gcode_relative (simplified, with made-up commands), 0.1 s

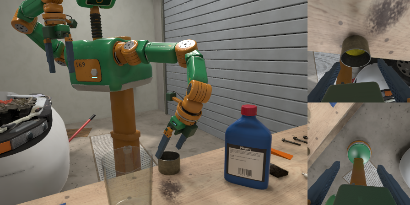R 278 30 338, 0 0 -100, 0 -100 0, 80. L 208 380 77, -18 -47 -87, 93 -36 0, 80. Camera 813 649 382, -86 -45 -22, -45 89 -5

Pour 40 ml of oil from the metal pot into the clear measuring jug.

G4 P0
